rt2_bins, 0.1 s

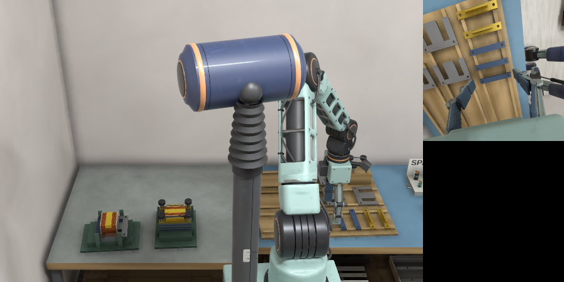R 443 -190 62, 0 0 -100, -100 1 0, 102. Base. Camera -963 244 1170, 85 -4 -52, -6 -100 -1

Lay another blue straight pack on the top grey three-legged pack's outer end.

0 128 128 126 128 128 127 67 128 128 128
